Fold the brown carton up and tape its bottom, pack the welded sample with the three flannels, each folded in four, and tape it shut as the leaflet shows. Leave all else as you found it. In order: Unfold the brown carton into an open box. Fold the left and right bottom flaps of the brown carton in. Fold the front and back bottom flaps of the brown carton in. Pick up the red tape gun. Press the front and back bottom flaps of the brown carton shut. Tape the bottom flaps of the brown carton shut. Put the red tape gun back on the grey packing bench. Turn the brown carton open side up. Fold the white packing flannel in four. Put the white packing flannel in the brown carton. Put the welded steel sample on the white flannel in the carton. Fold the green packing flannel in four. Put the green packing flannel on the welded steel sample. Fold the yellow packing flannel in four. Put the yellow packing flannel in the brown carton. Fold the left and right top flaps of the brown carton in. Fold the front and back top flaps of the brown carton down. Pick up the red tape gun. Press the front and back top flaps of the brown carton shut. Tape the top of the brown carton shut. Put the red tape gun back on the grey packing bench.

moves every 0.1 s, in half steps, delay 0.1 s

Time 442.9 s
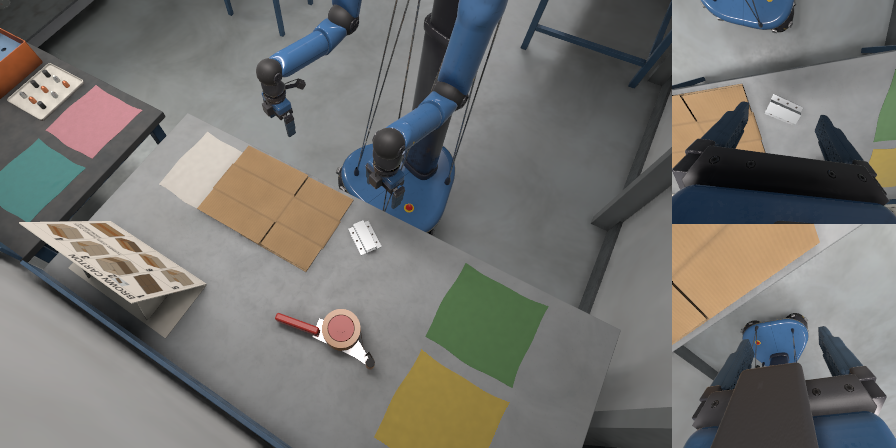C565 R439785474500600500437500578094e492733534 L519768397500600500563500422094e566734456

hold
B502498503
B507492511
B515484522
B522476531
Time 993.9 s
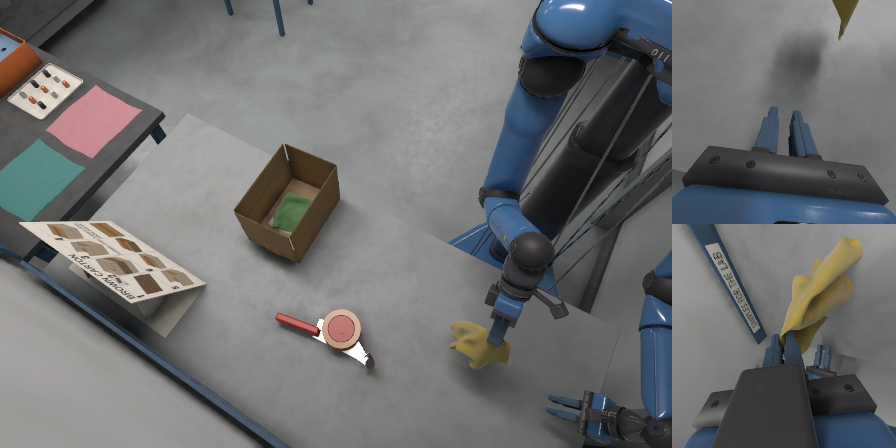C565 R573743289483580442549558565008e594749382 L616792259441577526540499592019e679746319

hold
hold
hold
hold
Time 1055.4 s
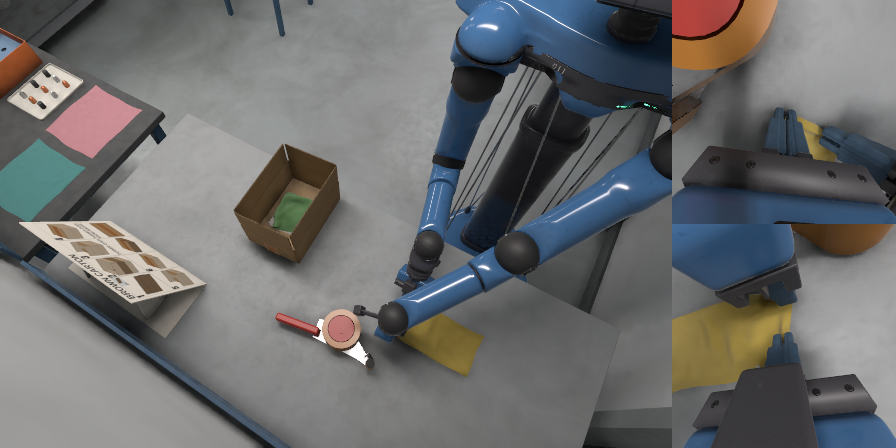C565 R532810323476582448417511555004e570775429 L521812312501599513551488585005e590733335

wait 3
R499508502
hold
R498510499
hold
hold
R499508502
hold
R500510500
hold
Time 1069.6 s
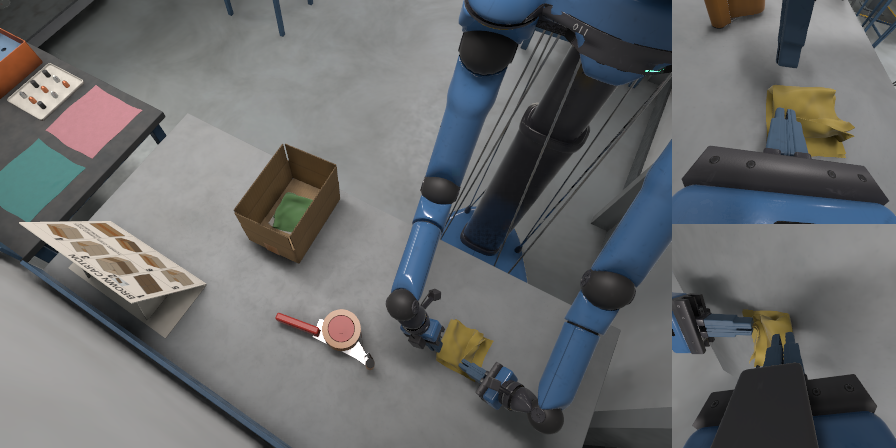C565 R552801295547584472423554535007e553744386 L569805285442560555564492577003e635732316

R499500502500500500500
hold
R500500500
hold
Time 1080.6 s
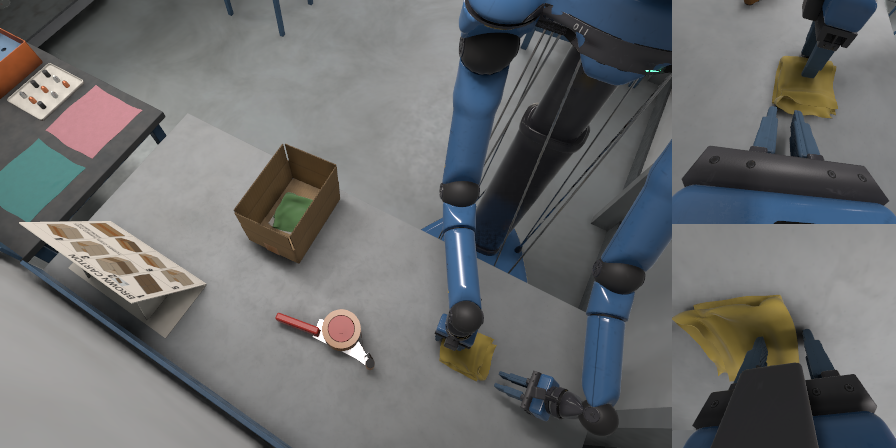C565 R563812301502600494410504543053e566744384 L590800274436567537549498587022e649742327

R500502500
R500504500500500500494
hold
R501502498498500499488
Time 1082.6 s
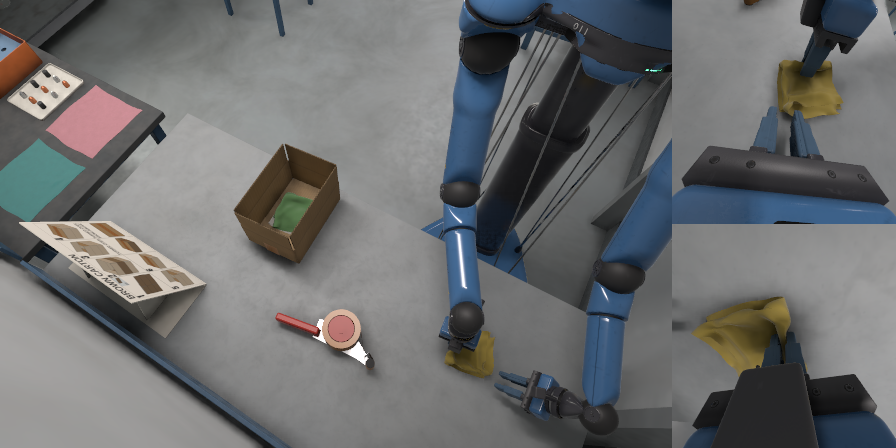C565 R567812298507599490410511543010e566744383 L590800274436567537549498587022e649742327

hold
hold
R502496501500500500500
R503492502
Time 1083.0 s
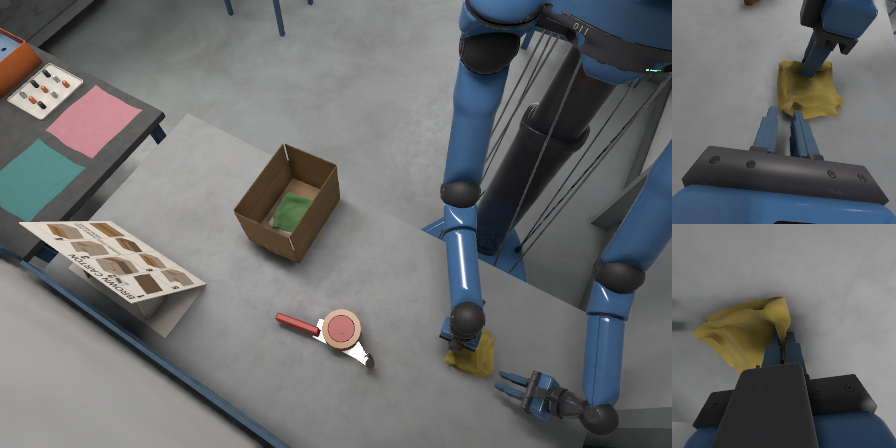C565 R567812298507599491410510543010e566744383 L590800274436567537549498587022e649742327

R504486500
R506478501
R507472500
R508470498497500501490
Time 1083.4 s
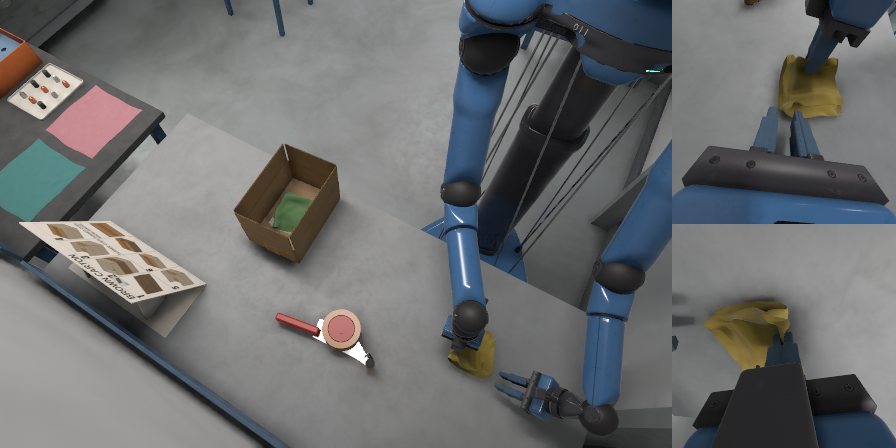C565 R568808298507599491410510543004e566744384 L590800274436567537549498587022e649742327

R509470496
R508474498497502501500
R507478497496502502500
R506484499
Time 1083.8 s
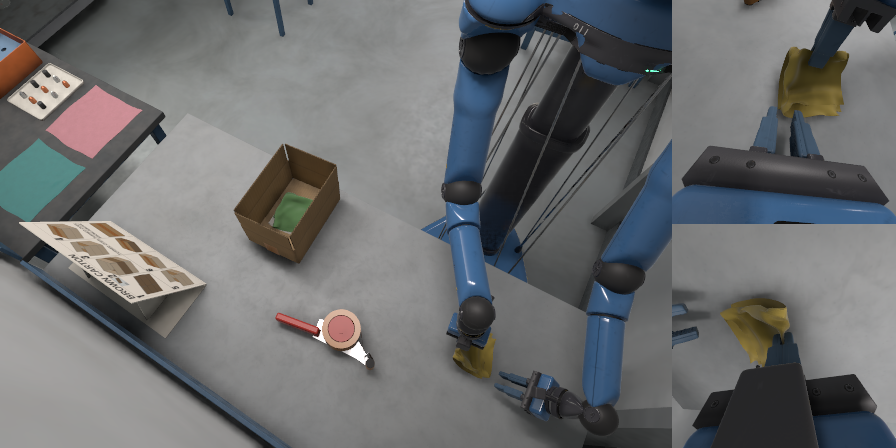C565 R570802298506599489411511544004e567744384 L590800274436567537549498587022e649742327

R503490499
hold
hold
hold
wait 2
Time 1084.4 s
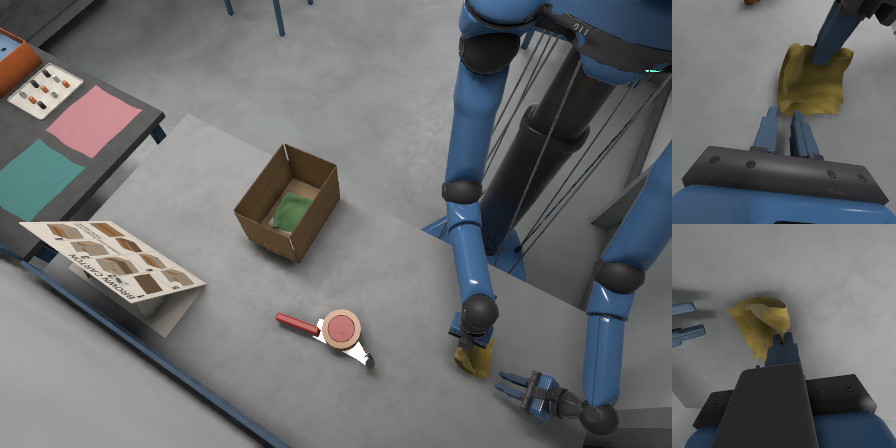C565 R570800297506599488411510544004e567745385 L590800274436567537549498587022e649742327

R506494499497500501500
R508486498
R511478497496500502500
R512474496493500503500
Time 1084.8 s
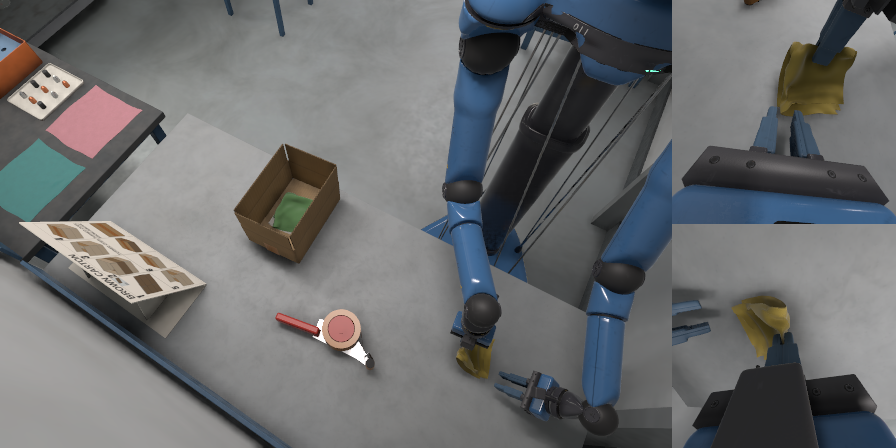C565 R571798297505599487411511544004e568745385 L590800274436567537549498587022e649742327

R512474496493500503500
R514474497493502503500
R511476497
R507484497496500502500
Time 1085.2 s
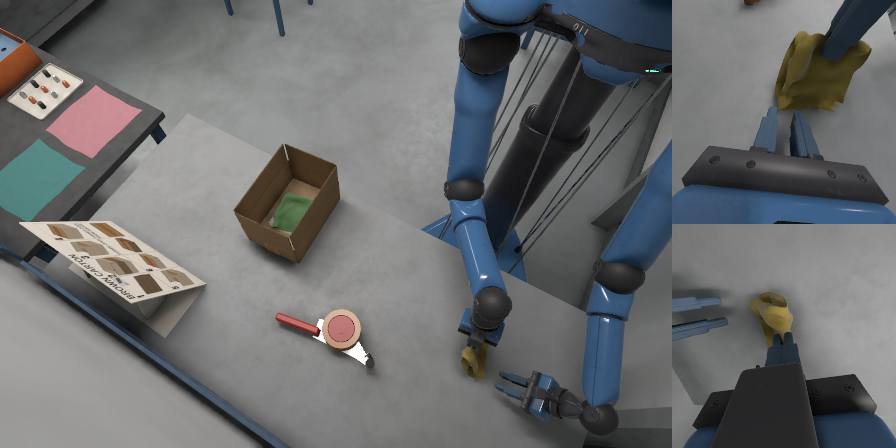C565 R574792296503598481411511544004e569745386 L590800274436567537549498587022e649742327

R504492498
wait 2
R500498500
hold
R500496500
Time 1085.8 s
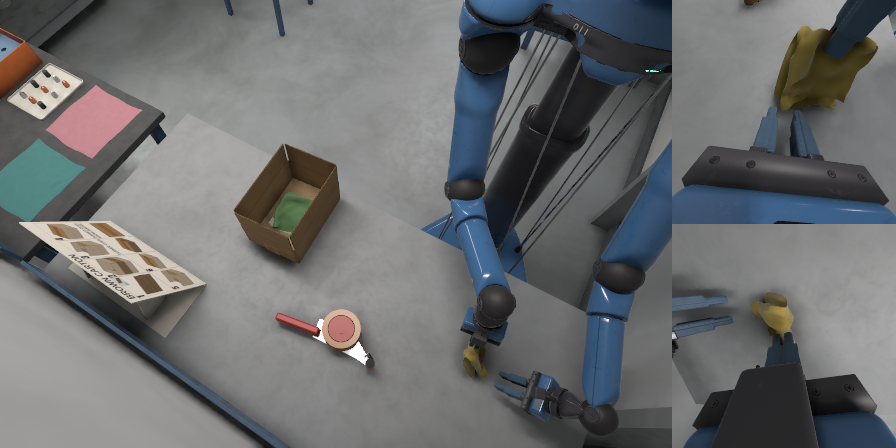C565 R575790296502598480411510543004e570745387 L590800274436567537549498587022e649742327

R500490500497502501500
R503480499496506502500
R502474501493508503500
R502468501492508505500
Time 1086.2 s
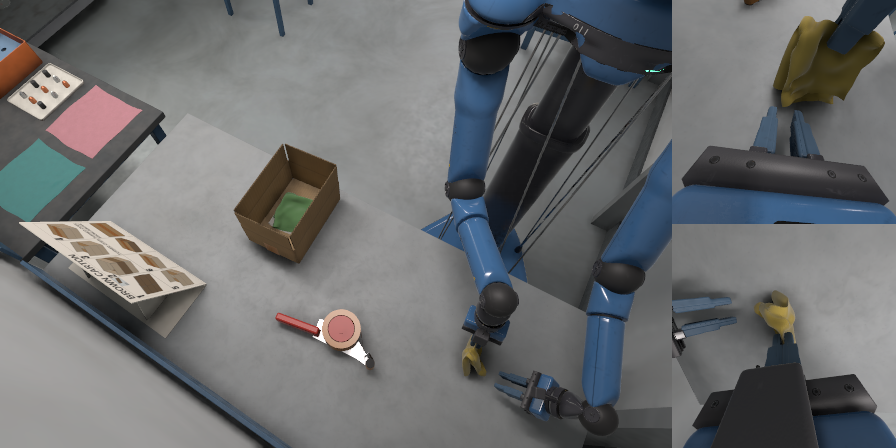C565 R575788296501598478411511545004e570745387 L590800274436567537549498587022e649742327

R502468501492508505500
R501470498493506503500
R500476500495506504500
R502484501496504502500
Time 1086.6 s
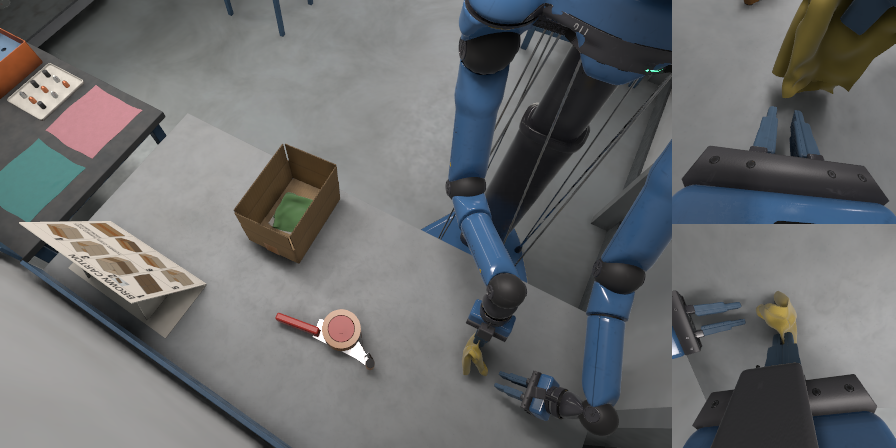C565 R575780296496596472414511550004e571746388 L590800274436567537549498587022e649742327

R500494500
hold
R500498500
hold
hold
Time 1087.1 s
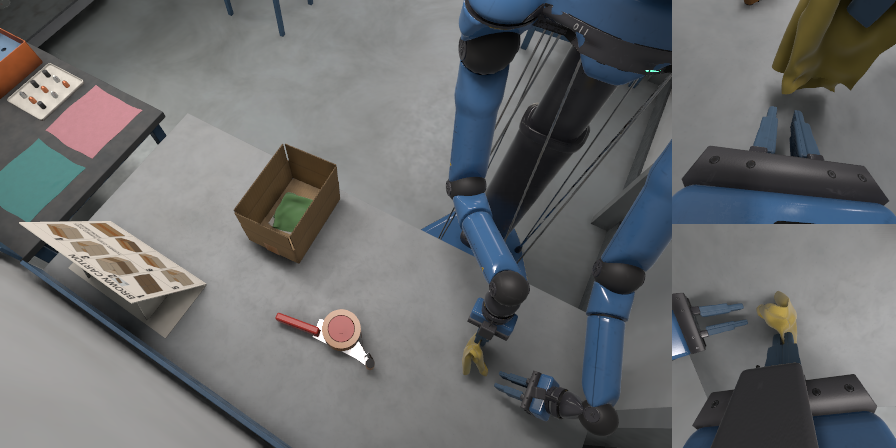C565 R576779296495596471414511551004e571746389 L590800274436567537549498587022e649742327

hold
hold
hold
hold
R500500500500502500500
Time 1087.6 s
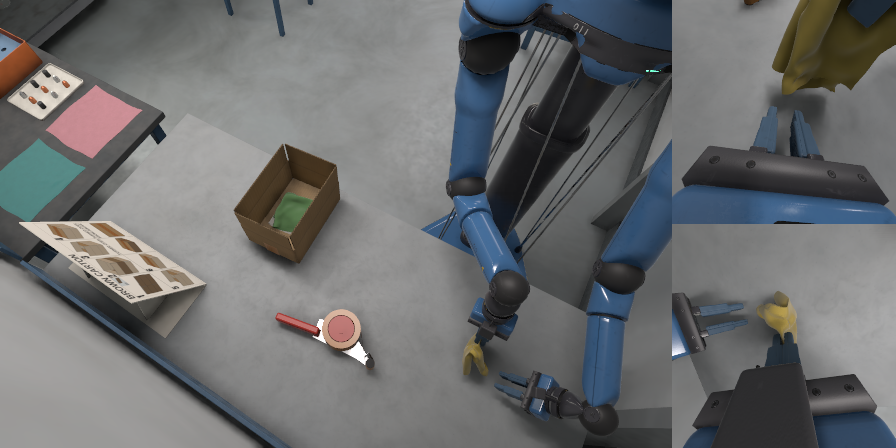C565 R576779296495596471414511551004e571746389 L590800274436567537549498587022e649742327

hold
R499496502498502499500
R496494502498504499500
R493490503498510496500
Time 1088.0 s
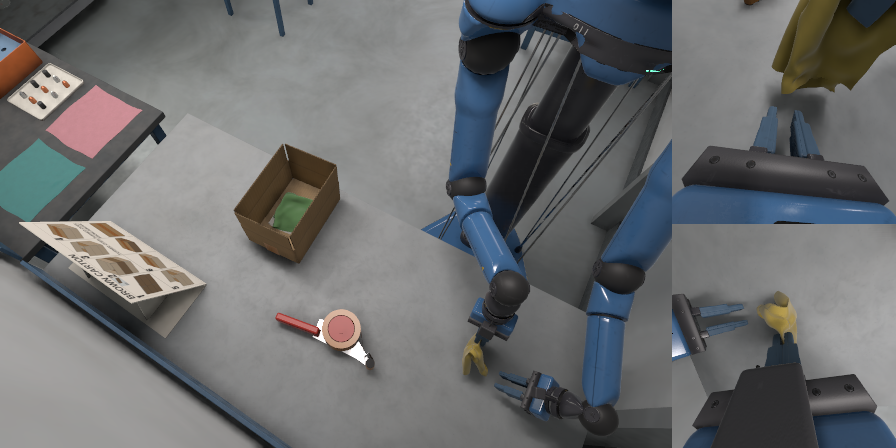C565 R576779296495596471415511552004e571746389 L590800274436567537549498587022e649742327

R492486502497514493500
R491484504495516492500
R490482505494518491500
R490480505494520491500
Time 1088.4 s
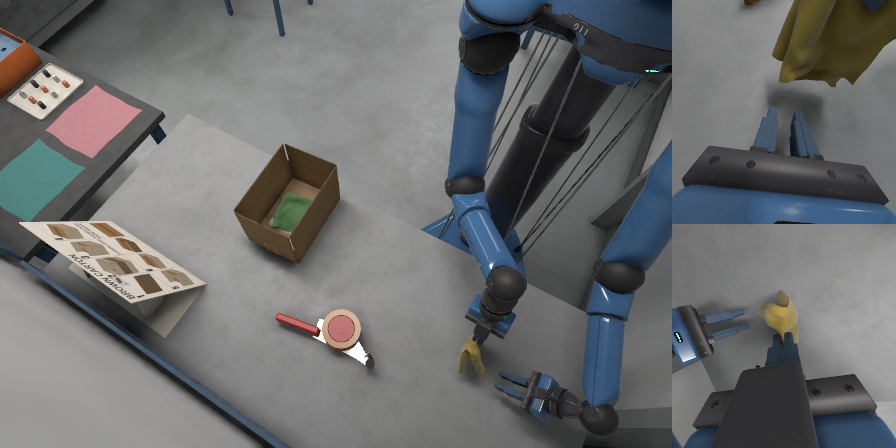C565 R574776296496595469421516559004e570747390 L590800274436567537549498587022e649742327

R488480504494520491500
R488480504494520491500
R488480504495522492500
R488480504495522492500
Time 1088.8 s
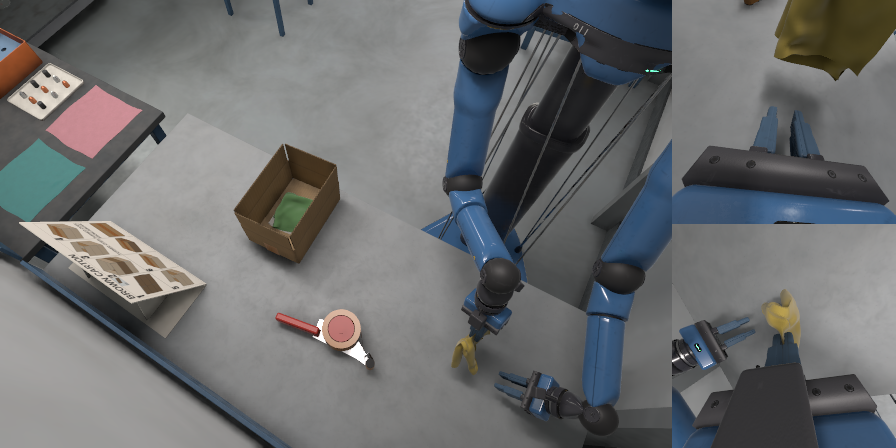C565 R571772297497593465432524569004e569747392 L590800274436567537549498587022e649742327

R488480504494520491500
R488480504494520491500
R488480504494520491500
R488480504494520491500
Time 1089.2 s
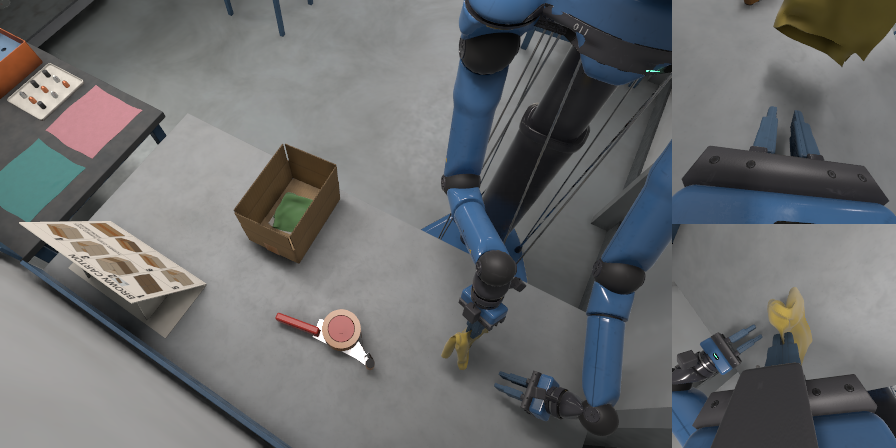C565 R569768298497592462444530577004e568748393 L590800274436567537549498587022e649742327

R487480506494520491500
R487482506494520491500
R486482503494520491500
R486480503494520491500
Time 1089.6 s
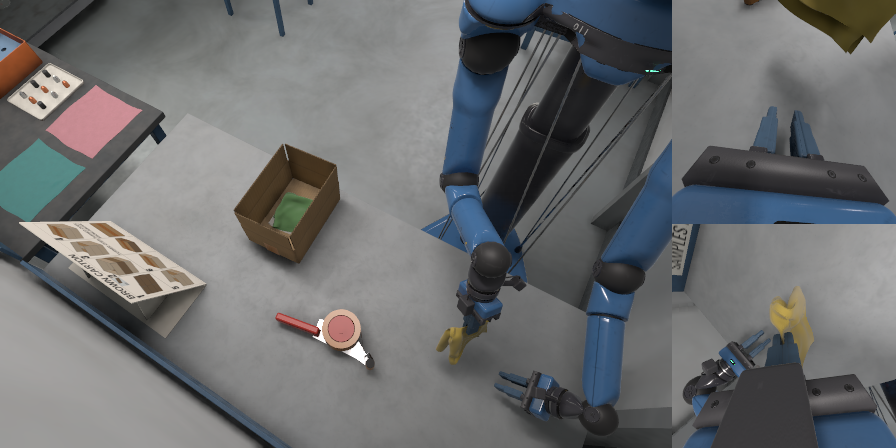C565 R566764299497590458459538583004e567748395 L590800274436567537549498587022e649742327

R487482506494520491500
R486482508494520491500
R484482507494520491500
R485484505495520492500
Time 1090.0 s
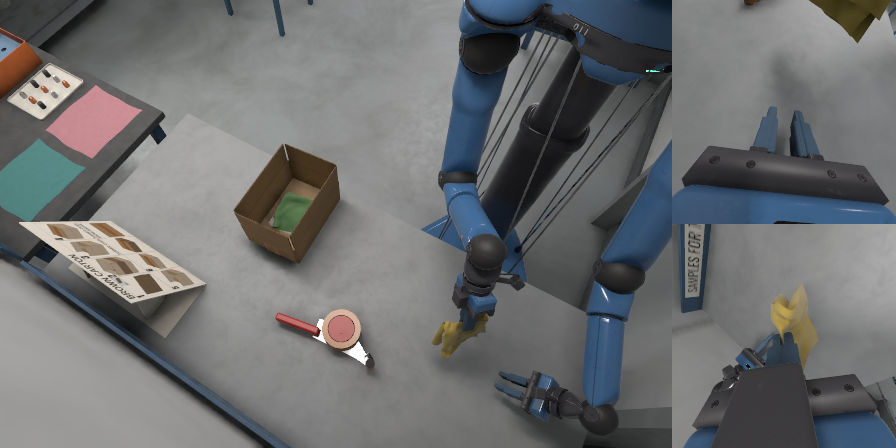C565 R562759300496588453477545586004e567749396 L590800274436567537549498587022e649742327

R485484505495522492500
R484484507494522491500
R484484507494520491500
R484484507493520493500
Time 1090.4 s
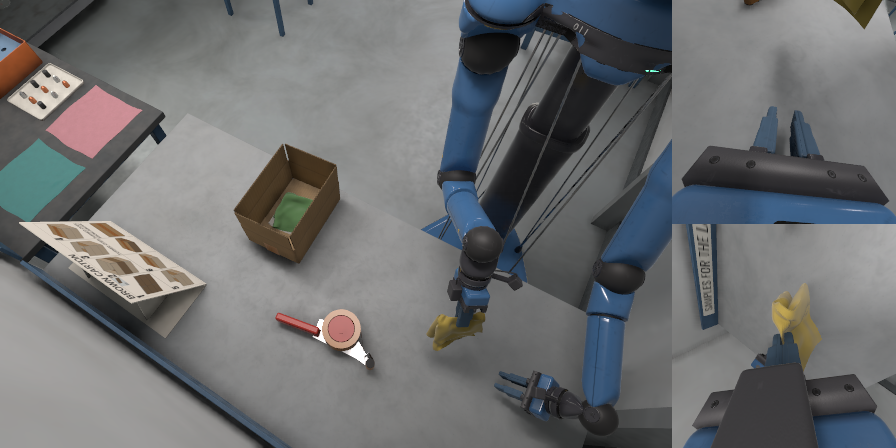C565 R559756302494586450494550587004e566749397 L590800274436567537549498587022e649742327

R484484507493520493500
R484484507494520491500
R484484507494520491500
R483486508494520491500
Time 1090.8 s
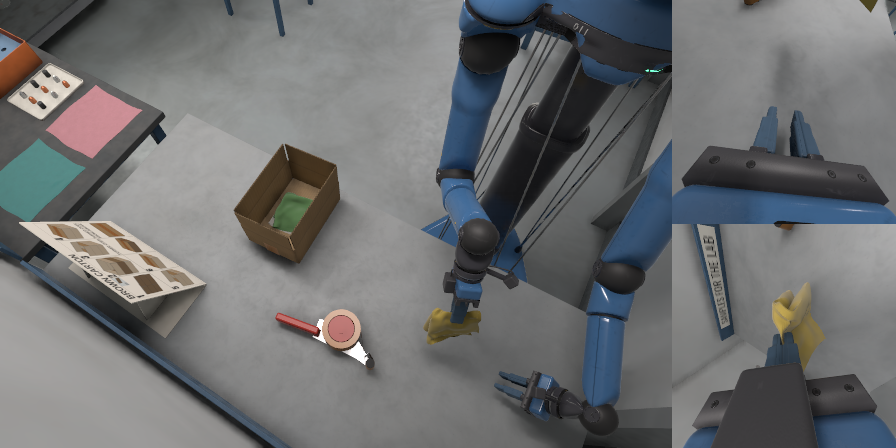C565 R556752303492584447508554584004e566749399 L590800274436567537549498587022e649742327

R481486507494520491500
R482484506494520491500
R484484507494520491500
R483484508494520491500
